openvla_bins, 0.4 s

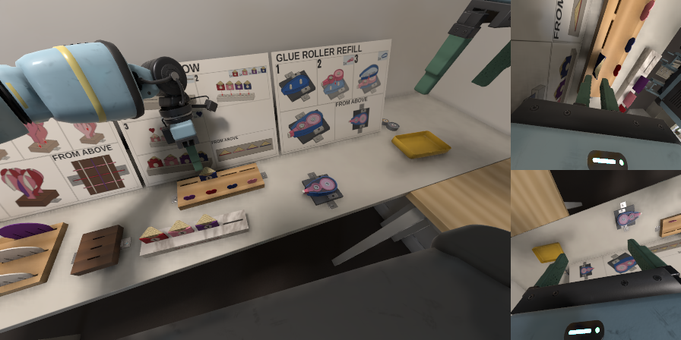R 327 -145 276, 0 63 77, -97 18 -14, 110. L -158 -17 463, 15 83 53, 40 44 -80, 17. Base. Camera 1224, 0 -63 -77

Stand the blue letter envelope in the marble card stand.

128 128 128 128 128 128 255 130 144 137 130 127 129 40 128 128 128
